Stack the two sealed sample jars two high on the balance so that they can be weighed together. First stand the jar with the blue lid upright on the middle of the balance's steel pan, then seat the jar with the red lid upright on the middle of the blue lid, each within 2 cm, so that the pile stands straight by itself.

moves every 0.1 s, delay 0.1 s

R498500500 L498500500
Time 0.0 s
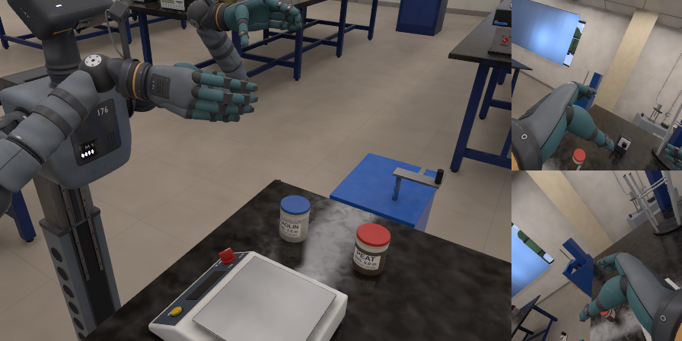C531 R492560417587520545547491412096t515488623i521606624m504606625r487607622l472604602e403585371 L508549468537527411412542477096t515512623i521394624m504394625r487393622l472396602e488604535

R497500494500502500500 L502506499501499501500
R496499484500504500500 L507516498502498503500
R494499475500506500500 L512528497504497505500
R492500470500507500500 L515539497506496508500
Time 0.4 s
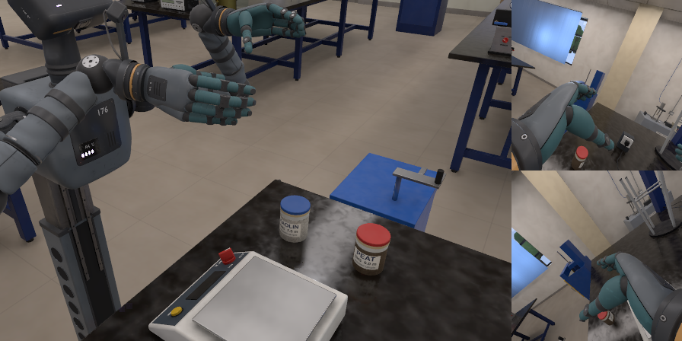C531 R491560410589521540542491410096t515488623i521606624m504606625r487607622l472604602e400586370 L512556467538532413411539476096t515512623i521394624m504394625r487393622l472396602e486607536

R490500467500508500500 L516546498507494510500
R489499465500509499500 L514548499507494510500
R487500463500510499500 L512550500508494510500
R485500461500511500500 L510550501508493511500
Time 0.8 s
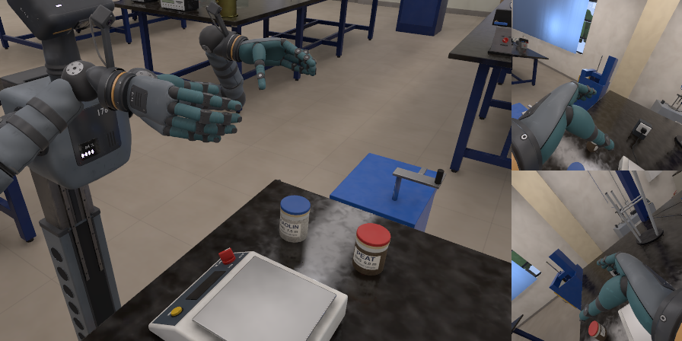C531 R488560397593520529532491406096t515488623i521606624m504606625r487607622l472604602e394587367 L519575467539545419408529472096t515512623i521394624m504394625r487393622l472396602e483614539

R483499460500511500500 L507550501508493511500
R481499460500511500500 L505551501508494511500
R479500461500511500500 L504552501508494512500e493510504
R479500463500511500500 L503551501508493512500
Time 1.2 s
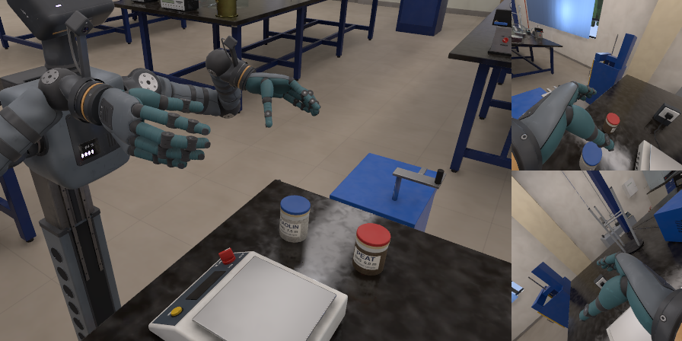C531 R480560378597520513515491402096t515488623i521606624m504606625r487607622l472604602e385589365 L522599467537561430408517466096t515512623i521394624m504394625r487393622l472396602e479620542

R478500465500510500500 L502551501508493511500
R477500467500510500500 L500552500508494511500
R478499470500510500500 L499551498508494510500
R479499473500509500500 L498550497507494509500
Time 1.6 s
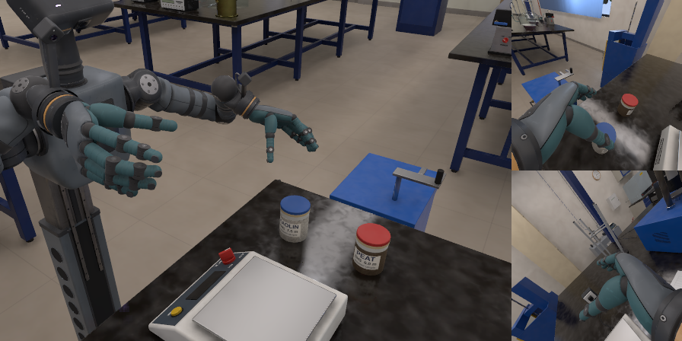C531 R470560361598520496498491400096t515488623i521606624m504606625r487607622l472604602e373590364 L523626468531576443410505457096t515512623i521394624m504394625r487393622l472396602e477627541

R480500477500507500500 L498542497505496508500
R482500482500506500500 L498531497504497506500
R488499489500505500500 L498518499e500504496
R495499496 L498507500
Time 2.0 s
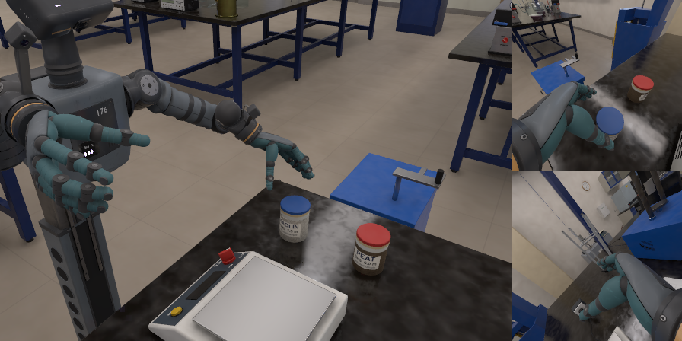C531 R463560352597521488489491401096t515488623i521606624m504606625r487607622l472604602e368591364 L522640466527582449412500453096t515512623i521394624m504394625r487393622l472396602e475631538

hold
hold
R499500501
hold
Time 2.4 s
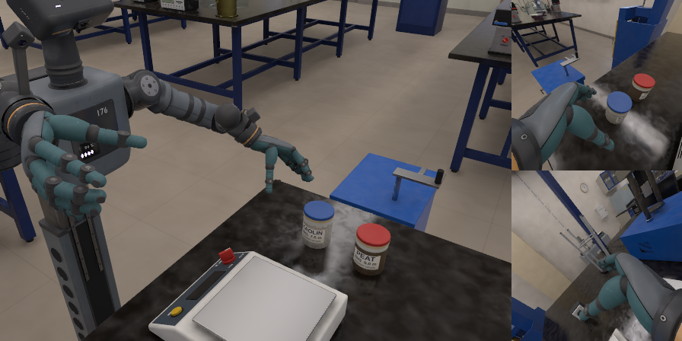C531 R462560352597521486488491401096t515488623i521606624m504606625r487607622l472604602e367591364 L522641466527582449412500453096t515512623i521394624m504394625r487393622l472396602e475631539

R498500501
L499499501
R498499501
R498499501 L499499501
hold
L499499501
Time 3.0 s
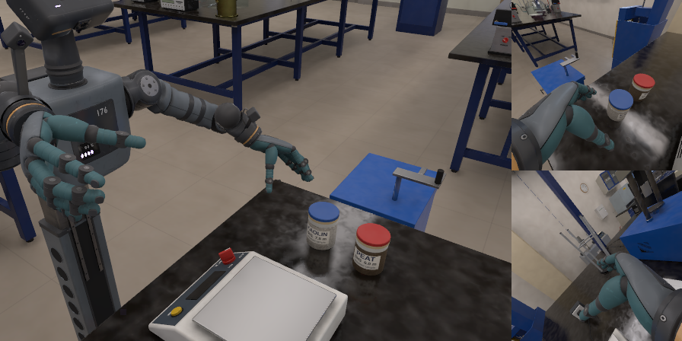C531 R462560352597521486488491401096t515488623i521606624m504606625r487607622l472604602e367591364 L522640466527582449412500453096t515512623i521394624m504394625r487393622l472396602e475631539

L501499500
L510499497
L521500492
L532502487
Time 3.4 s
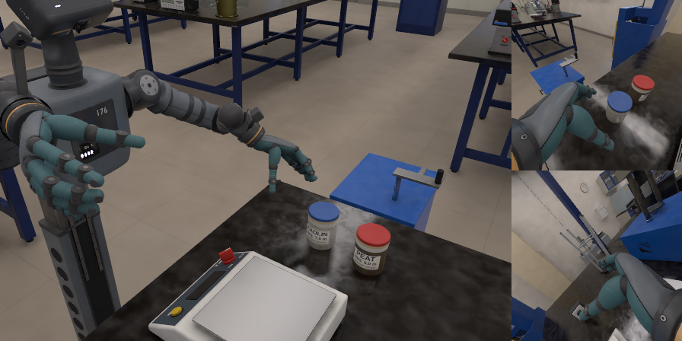C531 R462560352597520486488491401096t515488623i521606624m504606625r487607622l472604602e367591364 L527640465527582449412500453096t515512623i521394624m504394625r487393622l472396602e477632536

L537507483
L530520482500500500500
L520531483
L511531487e498509487
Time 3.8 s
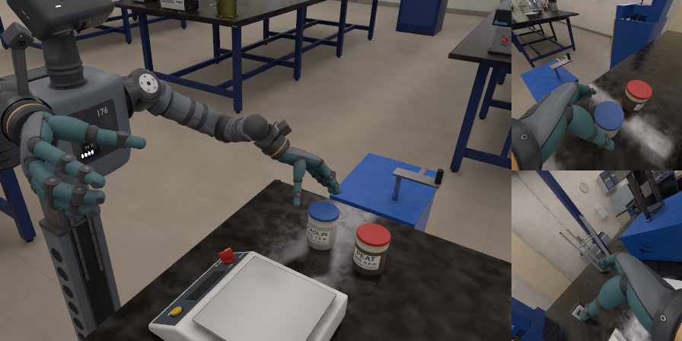C531 R462560351597521486488491401096t515488623i521606624m504606625r487607622l472604602e367591364 L540647457526582450412500453096t515512623i521394624m504394625r487393622l472396602e479633528

L505526491e498507491
L503519494e498506492
L502513496
L500507498
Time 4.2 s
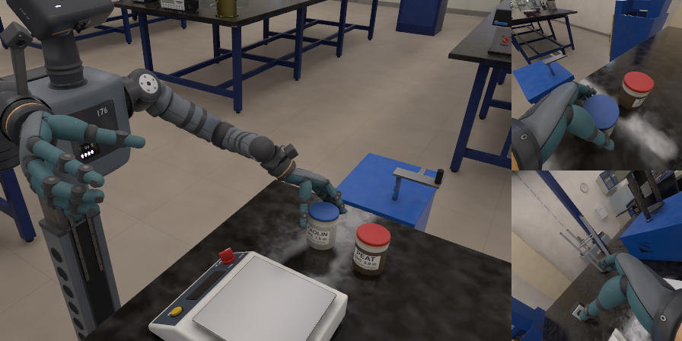C531 R462560352597521486488491401096t515488623i521606624m504606625r487607622l472604602e367591364 L543657453527582450412500453096t515512623i521394624m504394625r487393622l472396602e478637524

hold
hold
Lm500501500r500501500
Lt500494501i500506501m500506500r500506500l500504502
Lt500489501i500511501m500512500r500512500l500509504
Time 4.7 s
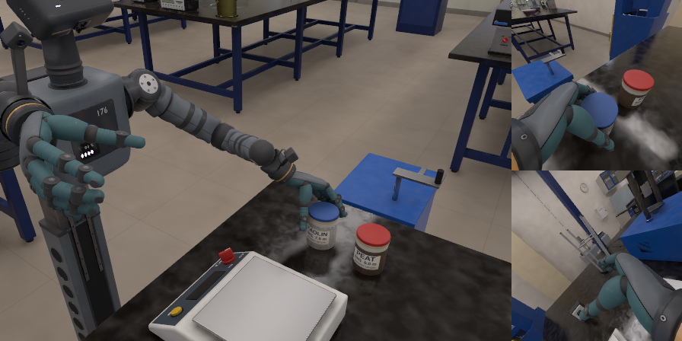C531 R462560352597521486488491401096t515488623i521606624m504606625r487607622l472604602e367591364 L543658452527582449412500453096t515512623i521395624m504394625r487394622l472396602e477638523

Lt500488501i500512501m500512500r500512500
Lt500487500i500512500m500512500r500512500
Lt500488500i500511500m500512500r500512500l501506503
Lt500488500i500511500m500512500r500512500l501510503
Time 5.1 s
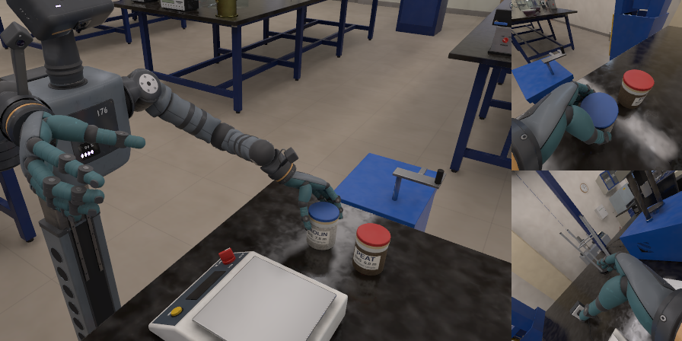C531 R462560352597521486488491401096t515488623i521606624m504606625r487607622l472604602e367591364 L543658453527582449412500453072t515497624i521411626m504410625r488409622l472405606e477638524

Lt500498500i500499500m500503500r500505500
Lt500491500i500502500m500499500
Lt500483500i500505500m500501500
Lt501479499i500508500m500503499
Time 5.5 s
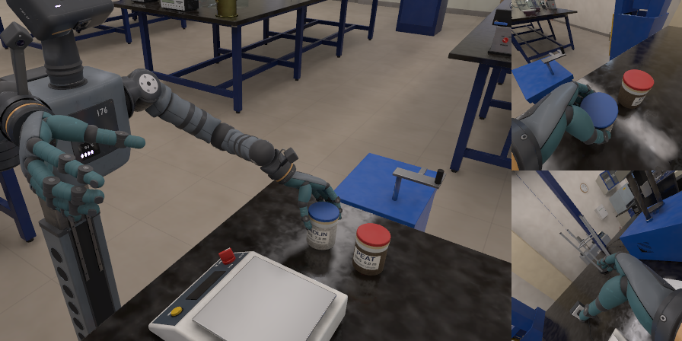C531 R462560352597521486488491401096t515488623i521606624m504606625r487607622l472604602e367591364 L543658452527582449412500453068t515494624i521412626m504412626r487416622l473414609e477638523

L500495501t501482499i499509500m500505499r500503500
L500488501t501482499i499510500m500506499l500501500
L500477501
L499467501
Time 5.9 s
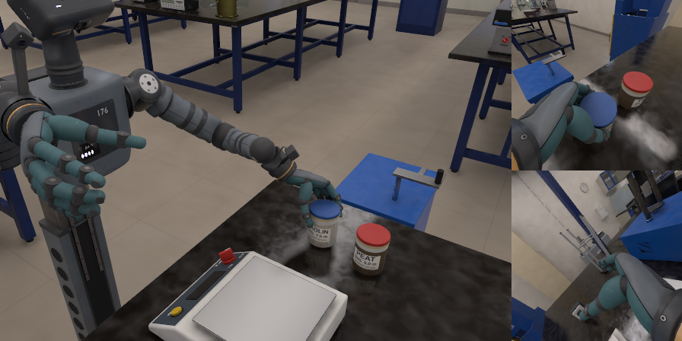C531 R462560352597521486488491401096t515488623i521606624m504606625r487607622l472604602e367591364 L543656453527582450412500453067t515493624i521412626m504411625r487416622l473415609e478637523

L498460501
L498458500
L499463500
L499472501e509487493
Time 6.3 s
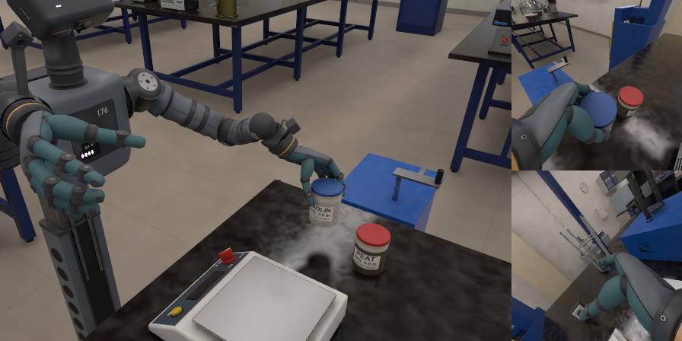C531 R462560352597520486488491401096t515488623i521606624m504606625r487607622l472604602e367591364 L543639453527582449412500453067t515493624i521412626m504411625r487416622l473415609e482632521

L499482501e506490496
hold
hold
hold
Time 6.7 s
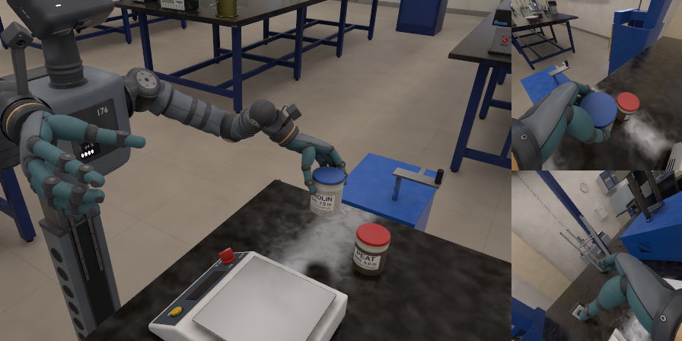C531 R462560352597520486488491401096t515488623i521606624m504606625r487607622l472604602e367591364 L543633453527582450412500453067t515493624i521412626m504411625r487416622l473415609e484628519

hold
hold
L493496490
L487494478500501500500
L481493465500502500500
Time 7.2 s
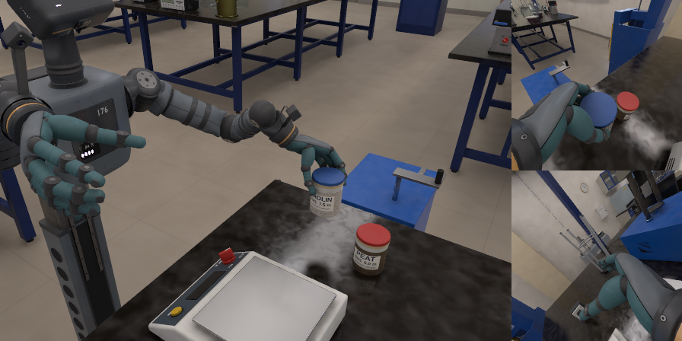C531 R462560352597521486488491401096t515488623i521606624m504606625r487607622l472604602e367591364 L541633449527582449412500453067t514493624i521412626m504411625r487416622l473415609e485629515

L477493457500503500500
L475492453500504499500
L474492453500505500500e500494461
L474493453499505500500e498493462
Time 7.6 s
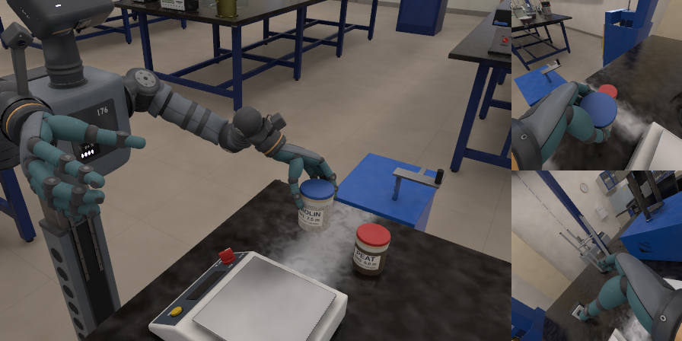C531 R462560351597521486488491401096t515488623i521606624m504606625r487607622l472604602e367591364 L531630430524582448409500458067t515493624i521412626m504411625r487416622l473415609e485628498

L475495454499505500500e495493461
L475496454500505500500e493491462
L474496453500505500500e495483465
L475497455499505500500t503482499e493483467
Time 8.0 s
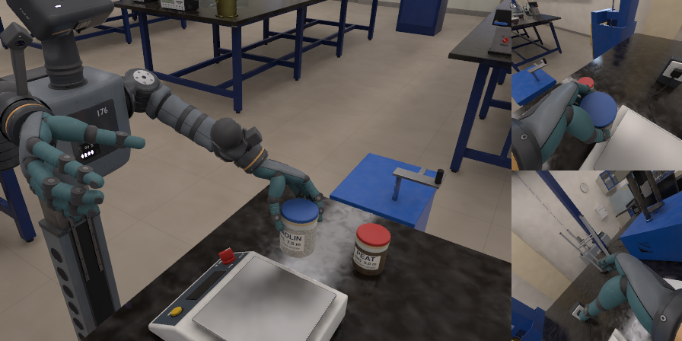C531 R462560351597521486488491401096t515488623i521606624m504606625r487607622l472604602e367591364 L521629411521582447407500464067t515493624i521412626m504411625r487416622l473415609e483625485

L477498458499504500500e488488467
L480499463500503500500e485491469
L482501467500503500500e486490473
L485506474e489491480
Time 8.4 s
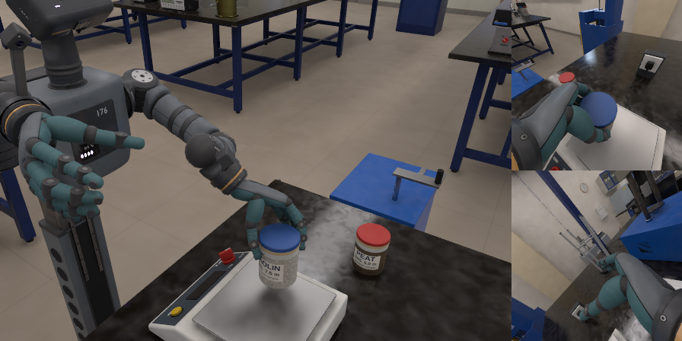C531 R462560351597521486488491401096t515488623i521606624m504606625r487607622l472604602e367591364 L511629391517582446405500470067t516493624i521412626m504412625r487417622l473415609e478619471

L488510481499501500500e493492487
L493513490e497495494
L497513497t500482499e500497499
L499511501e502497501
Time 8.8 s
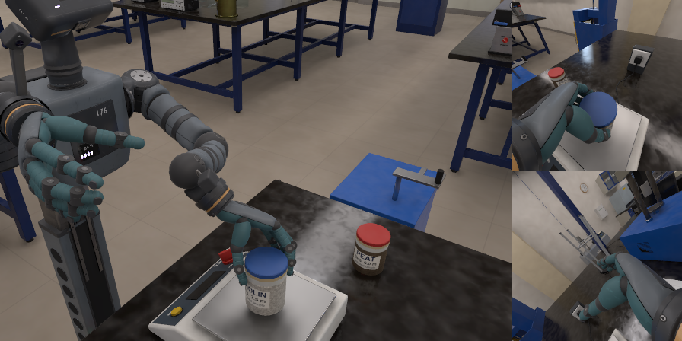C531 R462560351597520486488491401096t515488623i521606624m504606625r487607622l472604602e367591364 L506634381516582445404500471067t516493624i521412626m504412625r487417622l473415609e475617465

L500508503t500486500i500508500m501504500e502498501
Lt501495500i500503500m500502500r500501500
Lt501500500i500499500m500499500r500499500
L499501502t500501500i500498500m500499500r500498500l500498500
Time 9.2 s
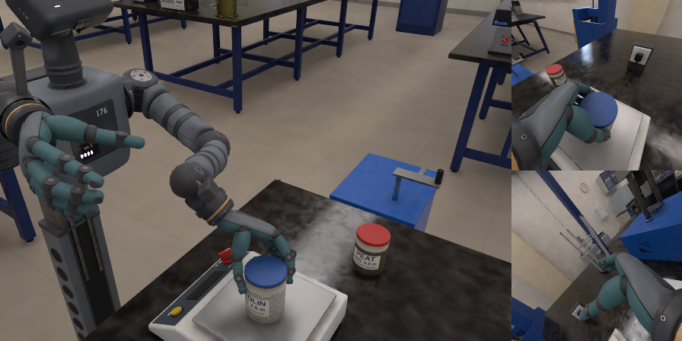C531 R462560351597520486488491401096t515488623i521606624m504606625r487607622l472604602e367591364 L506637381516582445404500472069t516495624i521411625m504411625r487416622l473415609e476616466

Lt500502500i500498500m500498500r500498500
Lt500502500i500498500m500497500r500497500
Lt500506500i500495500m500494500r500493500l500493499
Lt500511500i500489500m500490500r500486500l500486495
Lt499510500i500492500
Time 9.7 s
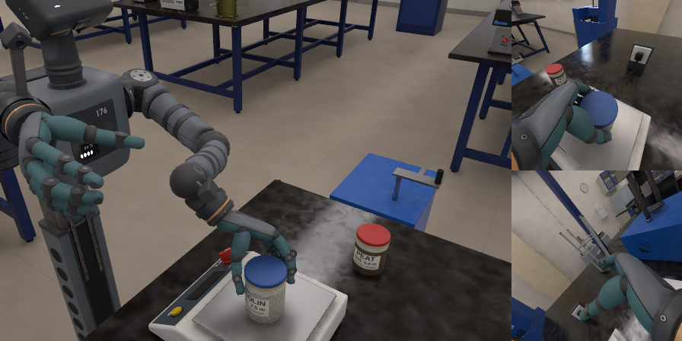C531 R462560351597521486488491401096t515488623i521606624m504606625r487607622l472604602e367591364 L506638381516582445404500471079t516500625i521406626m504406625r487410622l473409608e476616466

Li500495500m500495500r500491500l500493497
hold
hold
hold
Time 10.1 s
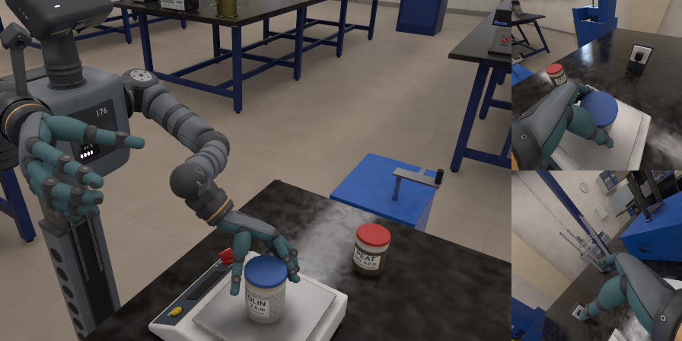C531 R462560351597520487488491401096t515488623i521606624m504606625r487607622l472604602e367591364 L506638381516582445404500471094t515508624i521398626m504399625r487399622l472399604e476616466

hold
hold
Li499501500
L500499503i499501499
hold
Li500499500
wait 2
